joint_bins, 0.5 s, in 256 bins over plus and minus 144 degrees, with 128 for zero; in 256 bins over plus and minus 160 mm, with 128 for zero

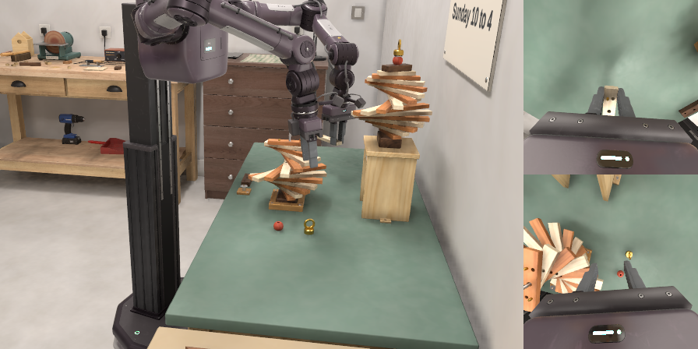R joints 110 41 -126 99 -57 8 -70, 525 -199 184, 12 10 -99, 60 -80 -1, 47. L joints 91 41 -111 95 -70 -1 -70, 489 206 123, 0 1 -100, -54 -84 0, 23. Torso joints 827. Base. Camera 924 -1475 627, -36 87 -34, 92 39 2

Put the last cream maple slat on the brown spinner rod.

117 143 130 128 137 125 96 109 138 115 126 131 128 137 164 0 128 128 128 128
